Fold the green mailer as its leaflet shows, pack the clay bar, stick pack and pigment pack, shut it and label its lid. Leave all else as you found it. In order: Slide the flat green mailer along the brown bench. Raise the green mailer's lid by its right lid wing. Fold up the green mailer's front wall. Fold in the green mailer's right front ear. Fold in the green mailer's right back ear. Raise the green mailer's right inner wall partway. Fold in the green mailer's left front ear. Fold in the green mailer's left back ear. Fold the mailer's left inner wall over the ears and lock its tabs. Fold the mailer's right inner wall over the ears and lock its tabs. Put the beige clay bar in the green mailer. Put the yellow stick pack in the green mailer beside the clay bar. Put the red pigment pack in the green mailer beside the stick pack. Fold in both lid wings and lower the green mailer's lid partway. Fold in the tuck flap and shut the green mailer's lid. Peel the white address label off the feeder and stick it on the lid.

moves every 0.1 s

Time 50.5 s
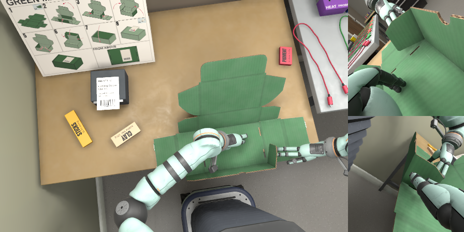C579 R605744264492599486401494510024t547587562i522620581m504628586e667708208 L549745274502600501404502472081t514506603i518411604m504411605e471697220

R471498499487489501500
R476500492486489501500m499500499
R485501492487491501500i501501499m500501500
R504497507497496500500m501500501e496497512 Lm500498501
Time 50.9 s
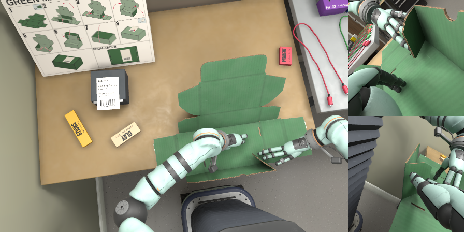C579 R595744261495593465400493495025t547587562i522620581m503629585e661706221 L549745274502600501404502472081t514506603i518411604m504411605e471697220

R522492523507499499500i501501500e504494505
R531489527511500498500i501501500
R534489526511499495500i500500501 Lt500501500
R532491526511499493500
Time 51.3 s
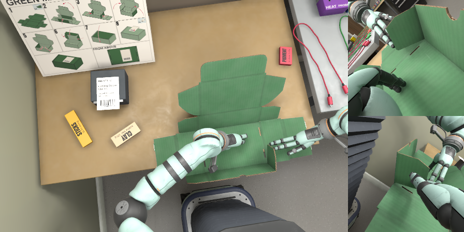C579 R607741272499597477400497493026t547587562i523622581m504629586e665702224 L549745273502600501404502472081t513505603i518411604m504411605e471697220

R528493529511499493500 Lm500498501
R521498533509499494500
R515502538508499495500
R510504541508500496500
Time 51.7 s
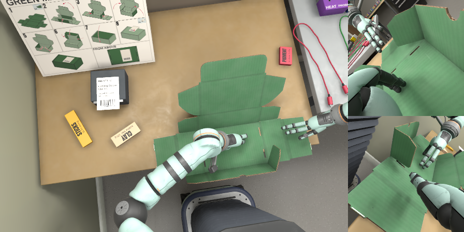C579 R617740288507599491401507492025t547587562i523621581m504629586e664698230 L549745273502600501404502472081t513506603i518411604m503411605e471697220

R505505541507500496500e477498524
R497507540506499496500 Lm500497501
R488509535505500496500
R475512521503500497500
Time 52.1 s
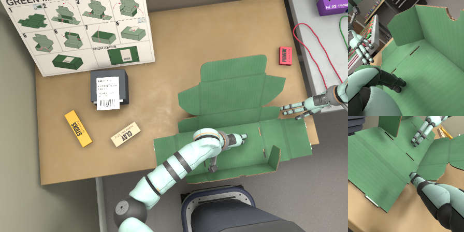C579 R616744306513599499401513493025t547587562i523621581m504629586e653696241 L549744273502600501404502472081t513506603i518411604m504411605e471697220

R470511504
R485499485
R500488471501500501500
R499485466500500504500i500498502
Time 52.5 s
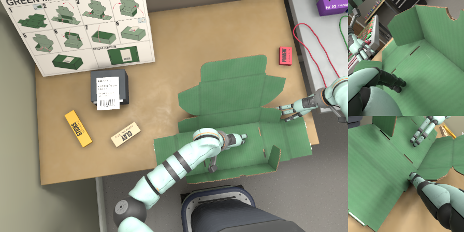C579 R609744301514599501401514493025t547587562i522621582m504629586e653699238 L549744273502600501404502472081t514505603i518411604m504411606e471697220

R491488467499500506500
R484492469499499509500 Lm500497500
R479496471499498511500i501501498e502514480
R473500481499498510500i501503496e491515488
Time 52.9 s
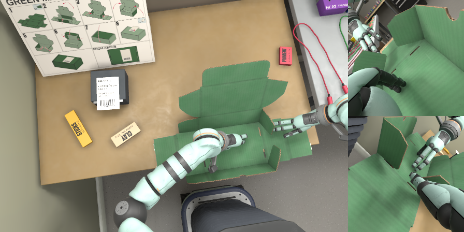C579 R603740287501600501400502492023t547587562i522619584m503628587e658704228 L549745273502600501404502472081t514506603i518411604m503411605e471697220

R470504492499500507500i500502497m501500499e484512497 Lm500496500
R471508501499502505500i500501499m501500499e481510502
R480507504499503503500m501501498e485507502
R506498497e505501495
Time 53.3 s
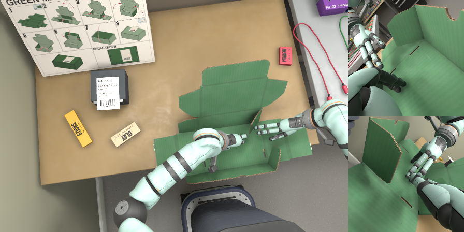C579 R591743286493600499400493494024t547587562i522620581m504627587e652708228 L549745273502600501404502472081t514506603i518411604m503410605e471697220

R530489490500501501500m500502498e523496486
R542491486500503502500
R544496485500505503500
R542500484500505504500m500500501
